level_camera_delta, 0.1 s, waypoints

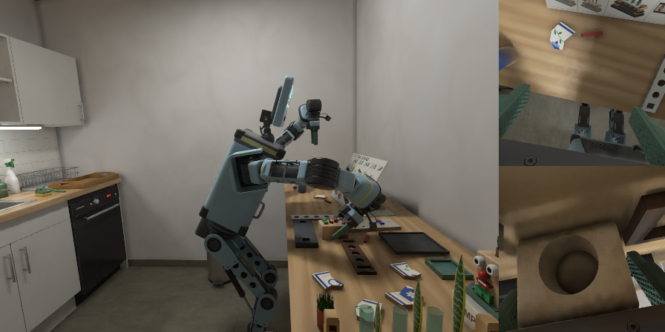R 313 425 1030, -76 64 4, -4 0 -100, 96. L 371 97 1541, 0 100 0, -11 0 -99, 110. Base. Camera 451, -1 14 99, 100 5 0

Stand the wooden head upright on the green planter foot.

R500500500499501499460 L500500500500500500500 B500500500
